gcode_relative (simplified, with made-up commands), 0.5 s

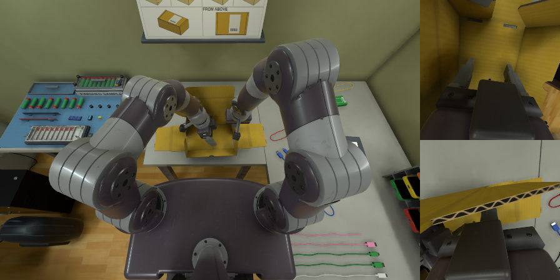R 419 -106 877, 27 0 -96, 3 -100 1, 0. L 389 -12 819, 0 -34 -94, -100 0 0, 70. Base. Head 0 63. Camera 1 1 1536, 45 0 -89, 0 -100 0

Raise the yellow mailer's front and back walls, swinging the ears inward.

T1 G91 G1 X0.5 Y0.0 Z-0.4
T2 G91 G1 X-5.2 Y13.8 Z73.5 A2.5 B0.2 C2.2 S79.8
